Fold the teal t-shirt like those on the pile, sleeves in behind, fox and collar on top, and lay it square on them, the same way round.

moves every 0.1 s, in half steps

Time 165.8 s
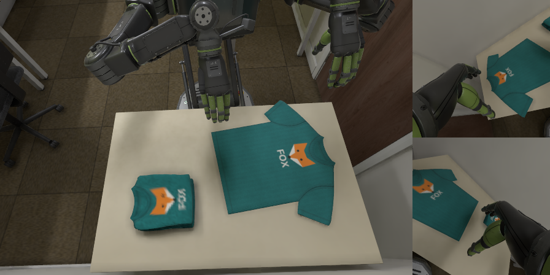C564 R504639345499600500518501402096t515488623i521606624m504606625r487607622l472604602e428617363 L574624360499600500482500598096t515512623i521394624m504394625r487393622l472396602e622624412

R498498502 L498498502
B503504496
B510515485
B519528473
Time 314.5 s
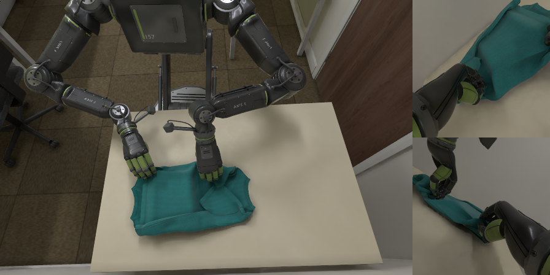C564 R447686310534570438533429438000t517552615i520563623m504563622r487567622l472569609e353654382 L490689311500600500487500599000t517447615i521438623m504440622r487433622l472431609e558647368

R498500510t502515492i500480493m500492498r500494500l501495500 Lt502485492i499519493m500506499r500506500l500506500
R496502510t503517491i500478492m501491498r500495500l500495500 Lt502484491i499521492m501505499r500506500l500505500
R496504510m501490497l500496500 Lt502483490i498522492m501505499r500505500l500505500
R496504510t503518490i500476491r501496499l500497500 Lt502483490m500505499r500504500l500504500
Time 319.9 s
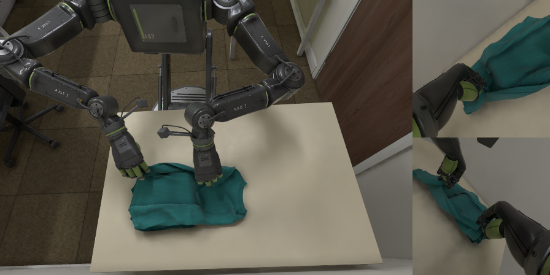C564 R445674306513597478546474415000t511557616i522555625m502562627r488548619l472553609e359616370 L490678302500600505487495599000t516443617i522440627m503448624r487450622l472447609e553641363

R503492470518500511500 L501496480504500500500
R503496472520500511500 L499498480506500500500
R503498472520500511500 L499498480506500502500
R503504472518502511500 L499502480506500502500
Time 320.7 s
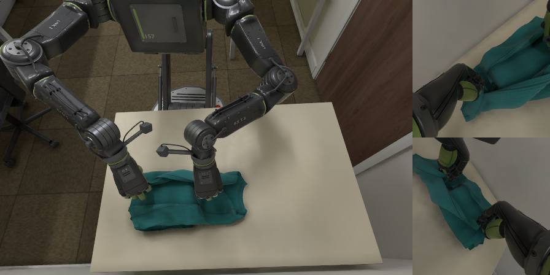C564 R446677294497600507547508412000t511557616i522555625m502562627r488548619l472553609e378610361 L490681293498599514488486598000t516443617i522440627m503448624r487450622l472448609e547640359

R503512482516500509500 L501508484504500500500
R503512484514500506500 L498508486504500500500
R502510490512500506500 L498506490504500500500
R500508494508500504500 L500504494
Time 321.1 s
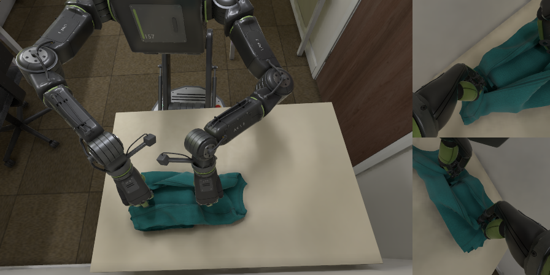C564 R446679291491598517546519414000t511557616i522555625m502562627r488548619l472553609e386614358 L490683290498599517488483598000t516443617i522440627m503448624r487450622l472448609e544640358

R500504498504500502500 L500502498
hold
hold
R498498502
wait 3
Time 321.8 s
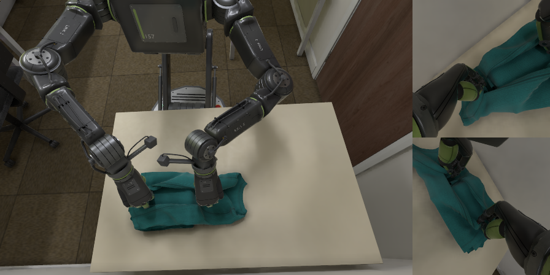C564 R446680291491598518546521414000t511557616i522555625m502562627r488548619l472553609e388615358 L490683289498599517488483598000t516443617i522440627m503448624r487450622l472448609e544640358

R498498502
hold
R498498502
hold
R498498502
hold
R498498500 L500498500
R500498494498500500500 L500500498498500500500
R500498492496500500500 L500500498496500500500
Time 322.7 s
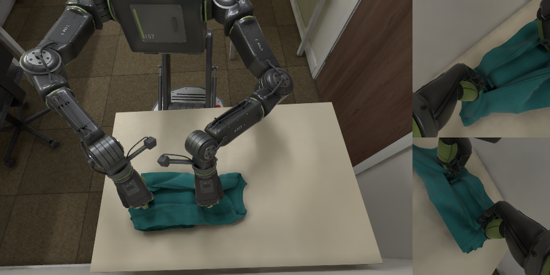C564 R446680290491598518546520414000t511557616i522555625m502562627r488548619l472553609e389615358 L490683289498599516488484598000t516443617i522440627m503448624r487450622l472448609e544641358

R500498494494500498500 L500500500496500500500
R498496496494500498500t509518489i497480490m503483493 L500498500496500500500t504482488i497527488m502508496r500499500l500499500
R498496500496500498500t506504499i498488495m503488495r500504501l500503500 L500496500496498500500t502496498i498518493m501503499r500496500l500496500
R500496502496500498500t505484507i498501500m502496498r500510502l500507500 L500496500496498500500t499516506i499505498m501495501r500492500l500492500
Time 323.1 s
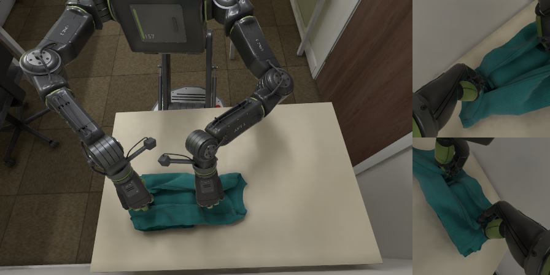C564 R446680288492599514547516413000t511557617i524554625m503562627r488549619l472553609e388615358 L490684288498599514487486598000t517443617i523440627m504447624r487449622l472447609e545641358

R500496502494500498500t504477508i498506501m501498498r500511502l499508500 L500496502496500500500t498523507i499501498m500493501r500492500
R498496500494500498500t505470508i498509500m501501497r500511502l501507500e494494504 L500496502496502500500t498530508i497498498m501489501r500491500l500492500
R498494500492500496500t507470507i498508500l501506500e490494504 L502496500494502500500t498534508m501487502r500493500l500493500
R498494498488500494500t502486502i499507500m501505500r500506500l501507500 L502496498490500498500i498495500m501491501r500493500l500492500
